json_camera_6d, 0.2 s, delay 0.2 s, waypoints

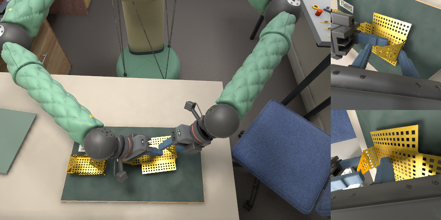R -23 143 697, 74 24 62, -66 43 62, 0. L 18 122 665, -60 45 66, 79 20 58, 61. Camera 723, 3 -48 -88
{"right": {"position": [-0.023, 0.143, 0.697], "rotation": [0.121, 0.868, -0.481, -0.657, 0.434, 0.617], "gripper": 0.000}, "left": {"position": [0.018, 0.122, 0.665], "rotation": [-0.127, -0.869, 0.478, 0.787, 0.205, 0.582], "gripper": 0.061}}

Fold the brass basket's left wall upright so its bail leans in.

{"right": {"position": [-0.022, 0.144, 0.700], "rotation": [0.119, 0.869, -0.480, -0.663, 0.429, 0.613], "gripper": 0.000}, "left": {"position": [0.017, 0.118, 0.658], "rotation": [-0.127, -0.870, 0.477, 0.792, 0.201, 0.577], "gripper": 0.060}}
